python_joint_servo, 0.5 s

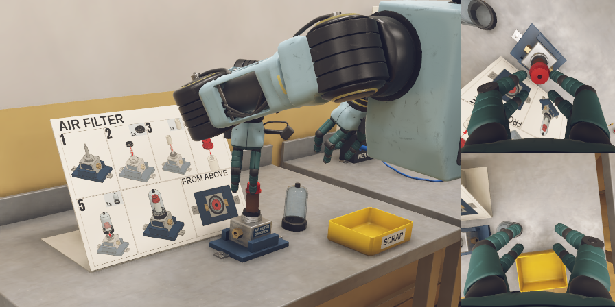R joints 73 63 -88 116 -125 68 -29, 512 -246 175, 43 -1 -90, -2 -100 0, 50, tips 18 -33 131, 19 33 131, -19 33 131, -19 -33 131. L joints 65 11 -73 73 -117 93 -165, 509 17 141, 0 0 -100, -74 68 0, 33, tips 19 25 131, 19 -24 131, -19 -24 131, -19 24 131. Torso joints 831. Base. Camera -535 913 585, 75 -61 -27, -62 -78 6
right.servo_j([1.273, 1.100, -1.532, 2.019, -2.182, 1.183, -0.512])
right.gripper.move(0.050)
right.move_thumb(0.018, -0.033, 0.131)
right.move_index(0.019, 0.033, 0.131)
right.move_middle(-0.019, 0.033, 0.131)
right.move_ring(-0.019, -0.033, 0.131)
left.servo_j([1.128, 0.191, -1.276, 1.275, -2.048, 1.622, -2.878])
left.gripper.move(0.033)
left.move_thumb(0.019, 0.025, 0.131)
left.move_index(0.019, -0.024, 0.131)
left.move_middle(-0.019, -0.024, 0.131)
left.move_ring(-0.019, 0.024, 0.131)
torso.move(0.831)
base.move(0.000, 0.000, 0.000)

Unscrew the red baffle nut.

right.servo_j([1.273, 1.097, -1.531, 2.018, -2.180, 1.184, -0.511])
right.move_thumb(0.018, -0.034, 0.130)
left.servo_j([1.127, 0.195, -1.275, 1.284, -2.048, 1.627, -2.866])
left.gripper.move(0.017)
left.move_thumb(0.019, 0.019, 0.130)
left.move_index(0.019, -0.014, 0.131)
left.move_middle(-0.019, -0.014, 0.131)
left.move_ring(-0.019, 0.014, 0.131)
